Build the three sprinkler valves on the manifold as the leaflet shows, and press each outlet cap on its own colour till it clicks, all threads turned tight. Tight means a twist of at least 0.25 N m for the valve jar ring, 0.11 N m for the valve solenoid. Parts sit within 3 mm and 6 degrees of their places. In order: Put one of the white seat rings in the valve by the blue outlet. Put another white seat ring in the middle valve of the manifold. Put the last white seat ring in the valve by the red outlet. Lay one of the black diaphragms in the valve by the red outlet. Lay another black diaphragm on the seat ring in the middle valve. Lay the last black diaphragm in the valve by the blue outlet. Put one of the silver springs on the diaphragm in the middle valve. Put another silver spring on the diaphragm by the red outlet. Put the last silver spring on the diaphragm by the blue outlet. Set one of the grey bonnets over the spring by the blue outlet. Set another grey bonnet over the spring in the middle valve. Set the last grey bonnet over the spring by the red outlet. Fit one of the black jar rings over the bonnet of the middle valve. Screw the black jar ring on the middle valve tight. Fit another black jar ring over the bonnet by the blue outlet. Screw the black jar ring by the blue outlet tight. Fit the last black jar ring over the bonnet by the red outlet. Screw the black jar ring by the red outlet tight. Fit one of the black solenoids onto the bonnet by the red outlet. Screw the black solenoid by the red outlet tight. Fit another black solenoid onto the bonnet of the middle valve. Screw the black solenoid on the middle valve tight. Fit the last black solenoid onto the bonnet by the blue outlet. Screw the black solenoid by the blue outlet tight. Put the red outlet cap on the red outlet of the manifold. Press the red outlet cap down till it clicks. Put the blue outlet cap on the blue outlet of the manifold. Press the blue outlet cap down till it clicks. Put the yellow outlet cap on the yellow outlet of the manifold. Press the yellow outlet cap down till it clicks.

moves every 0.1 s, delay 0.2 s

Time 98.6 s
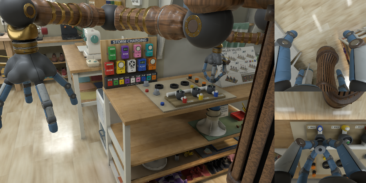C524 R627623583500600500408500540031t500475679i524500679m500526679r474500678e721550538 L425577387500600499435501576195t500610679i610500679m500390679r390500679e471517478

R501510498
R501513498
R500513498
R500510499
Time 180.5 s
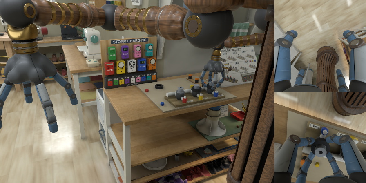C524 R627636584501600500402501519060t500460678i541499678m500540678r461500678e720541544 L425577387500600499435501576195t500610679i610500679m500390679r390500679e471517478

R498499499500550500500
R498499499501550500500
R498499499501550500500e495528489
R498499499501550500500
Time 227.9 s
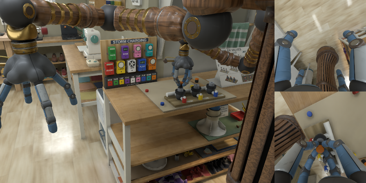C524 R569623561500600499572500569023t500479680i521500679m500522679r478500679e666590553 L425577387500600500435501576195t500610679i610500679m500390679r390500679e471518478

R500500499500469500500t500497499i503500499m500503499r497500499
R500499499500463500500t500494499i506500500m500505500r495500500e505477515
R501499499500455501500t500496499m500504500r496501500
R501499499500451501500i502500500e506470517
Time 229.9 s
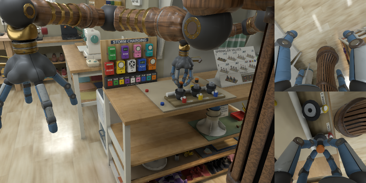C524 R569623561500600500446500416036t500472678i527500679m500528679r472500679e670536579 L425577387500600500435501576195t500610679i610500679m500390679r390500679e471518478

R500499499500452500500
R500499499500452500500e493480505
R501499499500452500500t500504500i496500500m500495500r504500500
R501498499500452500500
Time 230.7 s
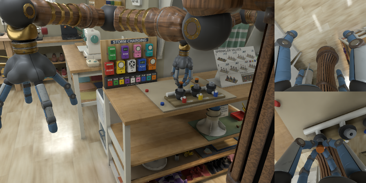C524 R569623561500600500578500438028t500476678i524500679m500524679r475500679e666520582 L425577387500600500435501576195t500610679i610500679m500390679r390500679e471518478

R500500499500540500500t500502498i495500497m500494497r505500497
R500500500500547500500t500506496i489500494m499489493r510499494
R501500500500548500500t500510494i484501491m499485490r514499491e502515498
R500499500501548500500t500509495
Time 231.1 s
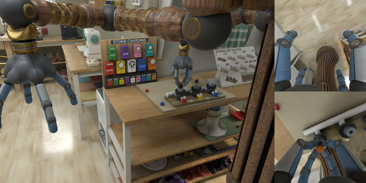C524 R569623561500600500562500421025t500477679i523500680m501521680r478501680e667523581 L425577387500600500435501576195t500610679i610500679m500390679r390500679e471518478

R500499500501548500500
R500498499500548500500i486500493r513499493
R500498499500548500500
R500498500500548500500t500508496e501518496
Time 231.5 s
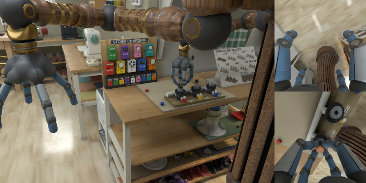C524 R569623561500600500492500400023t500479678i521500678m501521678r479501678e669530580 L425577387500600500435501576195t500610679i610500679m500390679r390500679e471518478

R500498500500548500500
R500498499501548500500
R501498499501548500500
R501498500500547500500e500519495
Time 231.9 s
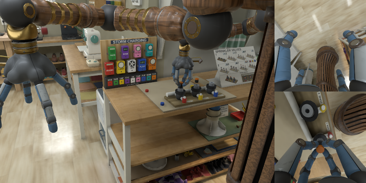C524 R569623561500600500427500432023t500479678i521500678m501521678r479501678e671539578 L425577387500600500435501576195t500610679i610500679m500390679r390500679e471517478

R501498500500547500500i486501492m498486492r513498493
R500498499500548500500
R500498499500548500500
R501498500500548500500e498521492
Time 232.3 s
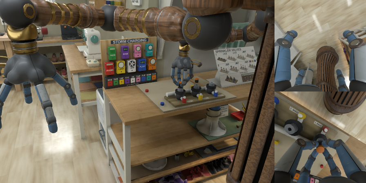C524 R569623561500600500400500499023t500479678i521500678m501521678r479501678e672549575 L425577387500600500435501576195t500610679i610500679m500390679r390500679e471518478

R501498499500549500500
R501498499501550500500
R501498499501550500500e495525489
R501498499500550500500
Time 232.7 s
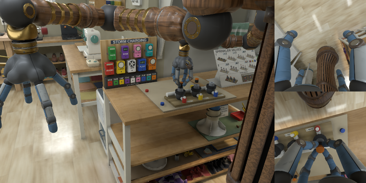C524 R569623561500600499420500560023t500478678i521500678m501521678r479500678e672560571 L425577387500600500435501576195t500610679i610500679m500390679r390500679e471518478

R501498499500550500500e494525488
R500498499500550500500
R500498499500550500500
R501498499501551500500e490527484
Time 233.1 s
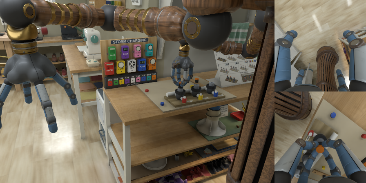C524 R569623561500600499495501600023t500478678i521500678m501521678r479500678e671572565 L425577387500600500435501576195t500610679i610500679m500390679r390500679e471518478

R501498499501547499500
R500498499500527499500
R500498499500508500500
hold
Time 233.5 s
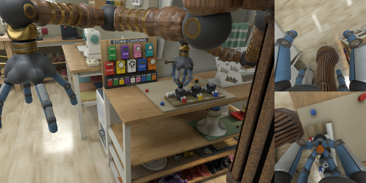C524 R569623561500600499566501576023t500478678i521500678m500521678r479500678e668585557 L425577387500600500435501576195t500610679i610500679m500390679r390500679e471518478

hold
hold
Ri487502493m498486493
R500497499
hold
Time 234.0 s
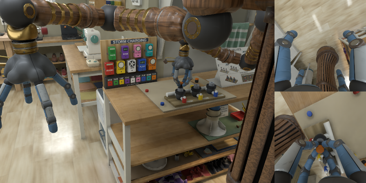C524 R569623561500600499571501571023t500478678i521500678m500521678r478500678e668586556 L425577387500600500435501576195t500610679i610500679m500390679r390500679e471518478

hold
R500496499501502500500t500506497i491501495m500490495r510499495e500494505
R500497499501501500500t500502499i497500499m500497499r503500499e502486510
R501497499500489500500t500499500i501500500m500501500r499500500e505477516
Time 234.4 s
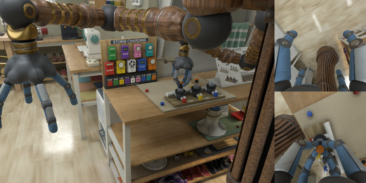C524 R569623561500600499571501571023t500478678i521501678m499521678r478500678e668586556 L425577387500600499435501576195t500610679i610500679m500390679r390500679e471518478

R501497499500476500500t500498500i501500500m500501500r499500500
R501498499500471500500i502500499m500502499r498500499e503480513
R500499499499469500500t500498499i502500499m500502499r498500499
R500499499499461500500t500497500i503500500m500503500r497500500e503477514
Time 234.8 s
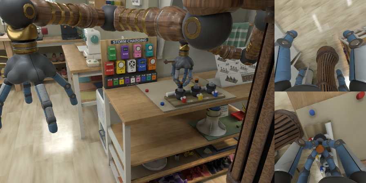C524 R569623561500600500562500578026t500477678i522501679m499522679r477500679e670578561 L425577387500600500435501576195t500610679i610500679m500390679r390500679e471518478

R501499499500453500500t500498500m500502500
R501499499500450500500i503499501m500503501e503472515
R501499499499450500500t500499500m501502500
R501499500499451500500t500499500m501502500r499500500
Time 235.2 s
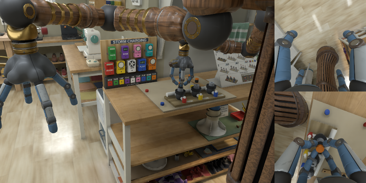C524 R569623561501600500501500600032t500474678i525501678m499525678r474500678e671568567 L425577387500600500435501576195t500610679i610500679m500390679r390500679e471518478

R500499499500452501500t500499501e500475511
R500499499500452501500i501500500
R501499499500452500500
R501499499500452500500e496476509
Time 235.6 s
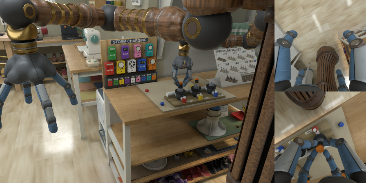C524 R569623561500600500432500573035t500473678i527500679m500527679r473500678e672556572 L425577387500600500435501576195t500610679i610500679m500390679r390500679e471518478

R500499499500452500500
R500498499500452500500
R501499499499452500500
R501499500500452500500e495477507
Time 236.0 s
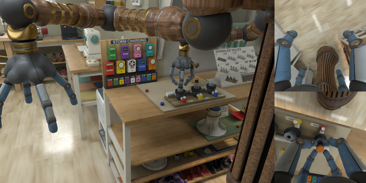C524 R569623561500600501401500516035t500473679i527500679m500527679r473500678e671545576 L425577387500600500435501576195t500610679i610500679m500390679r390500679e471518478

R500499499500452500500
R500499499500452500500
R501499499500452500500
R501499499500452500500e494482504
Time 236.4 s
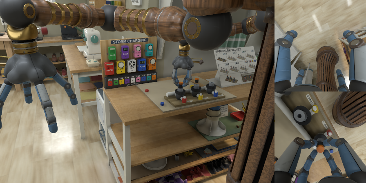C524 R569623561500600500422500437035t500473679i528500679m500527679r473500678e670535579 L425577387500600499435501576195t500610679i610500679m500390679r390500679e471518478

R500499499500452500500
R500499499500452500500
R501499499500452500500e493482504
R501499499500452501500t500501500i499500500
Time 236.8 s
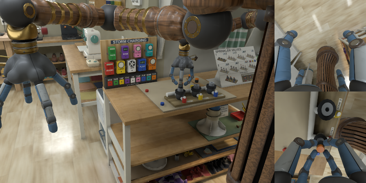C524 R569623561500600500477500403035t500473679i528500679m500527679r473500678e668527581 L425576387500600500435501576195t500610679i610500679m500390679r390500679e471517478

R501499499500453500500t500505500i496500500m500496500r504500500
R501499499500454500500
R500499499500460500500t500505500i495500500m500495500r504500500e493486503
R500499499500478500500t500505500i495500500m500495500r504500500
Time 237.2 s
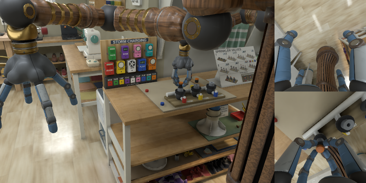C524 R569623561500600500556500417033t500474679i527500679m500527679r473500678e666520582 L425577387500600499435501576195t500610679i610500679m500390679r390500679e471518478

R500499499500500500500t500500499i495500500m500495500r504500500
R501499499500524500500t500499499i499500500m500500499r505500500
R501499499500541500500t500505498i495500497m500495497r504500498
R500500499500548501500t500509497i490501495m499490495r509500495
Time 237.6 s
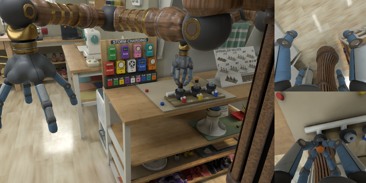C524 R569623561500600500581500441025t500478680i522500680m500523680r477500679e664516582 L425577387500600500435501576195t500610679i610500679m500390679r390500679e471518478

R500500500500548500500t500513495i484501492m499485493r514500492e503517498
R501499499500548500500i484501492r514499492
R500500498500548500500i485500492m499485492r514498492e502517498
R500499498500548500500
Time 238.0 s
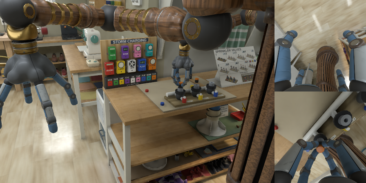C524 R569623561500600500525500403023t500479679i521500679m500522679r478501679e667523581 L425577387500600500435501576195t500610679i610500679m500390679r390500679e471517478

R500499499500548500500
R500499499500548500500
R500499499500548500500e500517497
R500499499500548500500
